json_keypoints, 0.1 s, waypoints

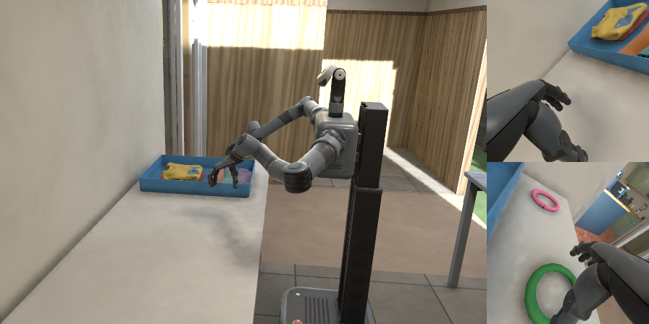R 565 -619 846, 1 0 -100, 89 -46 1, 96, tips 17 -25 116, 31 119 114, 6 122 115, -20 122 111. L 507 164 959, -1 0 -100, -98 19 1, 80, tips 16 1 123, 28 -95 125, 6 -95 125, -17 -95 121. Base. Camera 215 1862 1605, 12 -95 -30, -99 -13 3
{"right": {"points": [563.4, -618.3, 966.2, 513.7, -591.9, 845.4, 616.5, -645.5, 847.1], "thumb": [16.8, -24.9, 115.9], "index": [30.6, 119.3, 114.5], "middle": [5.6, 121.9, 115.1], "ring": [-19.6, 122.3, 111.2]}, "left": {"points": [507.8, 163.6, 1079.3, 458.0, 173.1, 959.7, 555.8, 154.4, 959.0], "thumb": [16.5, 1.3, 123.3], "index": [27.9, -94.8, 125.2], "middle": [5.6, -94.8, 124.7], "ring": [-16.9, -95.0, 121.5]}, "base": [0.0, 0.0, 0.000]}

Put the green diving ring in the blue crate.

{"right": {"points": [563.5, -617.5, 950.2, 513.6, -592.1, 829.3, 616.7, -645.3, 831.2], "thumb": [16.7, -28.8, 113.7], "index": [30.7, 121.3, 113.5], "middle": [5.6, 122.2, 115.5], "ring": [-20.0, 122.3, 111.3]}, "left": {"points": [507.0, 163.9, 1080.0, 457.1, 173.4, 960.4, 555.1, 154.6, 959.7], "thumb": [16.6, 1.3, 123.4], "index": [27.8, -94.5, 125.2], "middle": [5.6, -93.4, 124.7], "ring": [-16.7, -94.7, 121.5]}}
